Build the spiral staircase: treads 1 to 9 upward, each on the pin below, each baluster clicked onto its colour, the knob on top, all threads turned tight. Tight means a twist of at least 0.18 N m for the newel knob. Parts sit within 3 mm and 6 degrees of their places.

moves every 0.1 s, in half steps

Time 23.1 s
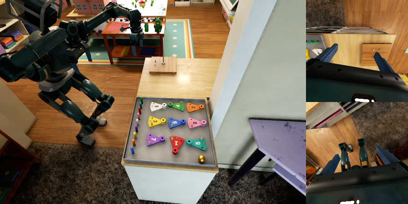C547 R403631446501600500468500405110e360588384 L475640500501600500532500595110e434597562

hold
R500494500 L500494500
R500480500e500482500 L500480500e500482500
R500464500e500464500 L500464500e500464500
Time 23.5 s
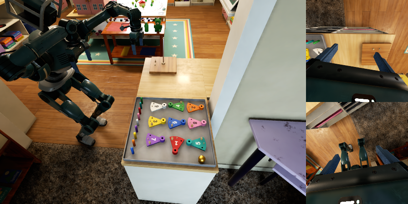C547 R403628446501600500468500405110e360587384 L475637500501600500532500595110e434595562

R500454500e500454500 L500454500e500454500
R500458500e500456500 L500460500e500458500
R500470500e500464500 L500470500e501464502
R500486500 L500486500
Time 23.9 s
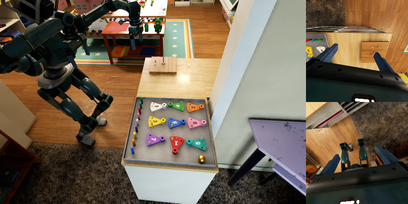C547 R403620446501600500468500405110e360577384 L475630500501600500532500595110e434586562

hold
hold
hold
hold
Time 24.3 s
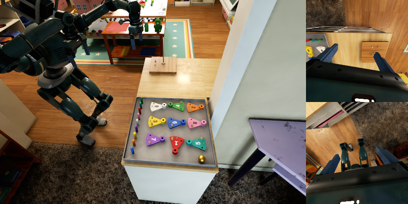C547 R403620446501600500468500405110e360577384 L475629500501600500532500595110e434586562

hold
B501498500
B503496501
B505493502
B507490503
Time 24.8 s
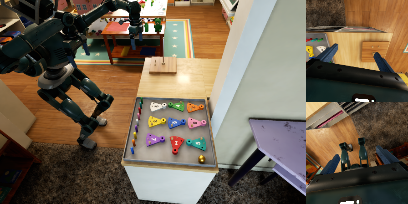C547 R404620444501600500468500405110e361577383 L476629498501600500531500595110e435586560

B509486504
B511483505
B513481506
B515479506
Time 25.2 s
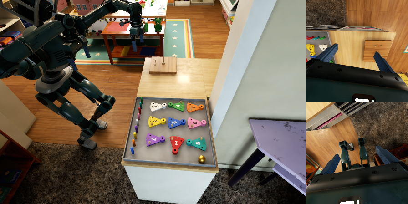C547 R406620437501600500470500405110e365577375 L478629492501600500530500595110e436586554

B517476507
B519473508
B520471508
B521469508
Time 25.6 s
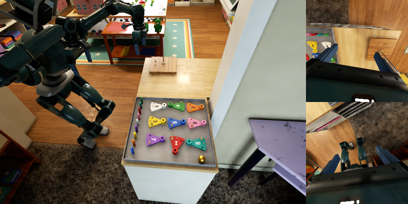C547 R412620425501600500472500404110e371577363 L482629482501600500528500596110e439586543

B522468509
B524466510
B525464511
B526462511
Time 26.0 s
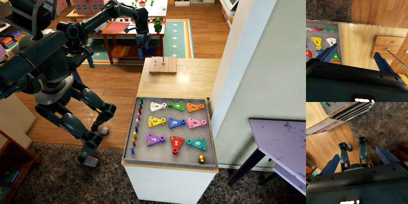C547 R418620413501600500474500403110e380577347 L487629471501600500526500597110e442586529

B526462511
B527461511
B527461511
B528460512
